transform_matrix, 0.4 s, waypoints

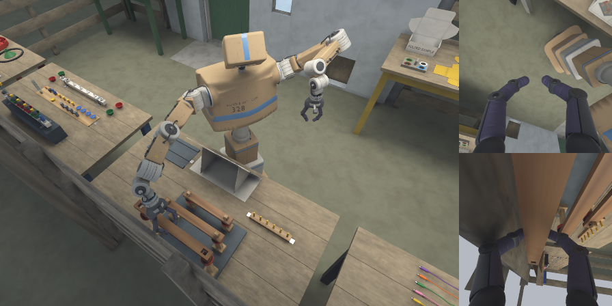R 528 -601 1154, 45 15 -88, -50 86 -11, 33, tips 0 -24 145, 0 25 145. L 308 261 1204, 2 4 -100, -53 -85 -5, 20, tips 0 19 146, 0 -18 147. Base. Camera 1036 -520 2200, -57 23 -79, 43 90 -4
right matrix: -0.737 -0.502 0.453 0.528 -0.490 0.858 0.154 -0.601 -0.466 -0.108 -0.878 1.154; gripper: 0.033; thumb: 0.000 -0.024 0.145; index: 0.000 0.025 0.145
left matrix: 0.850 -0.526 0.023 0.308 -0.527 -0.849 0.041 0.261 -0.003 -0.047 -0.999 1.204; gripper: 0.020; thumb: 0.000 0.019 0.146; index: 0.000 -0.018 0.147
base: 0.000 0.000 0.000

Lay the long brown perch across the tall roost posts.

right matrix: -0.737 -0.502 0.452 0.530 -0.490 0.858 0.153 -0.599 -0.465 -0.108 -0.878 1.154; gripper: 0.019; thumb: 0.000 0.007 0.131; index: 0.000 -0.022 0.117
left matrix: 0.850 -0.526 0.024 0.308 -0.527 -0.849 0.041 0.261 -0.002 -0.047 -0.999 1.204; gripper: 0.021; index: 0.000 -0.019 0.147
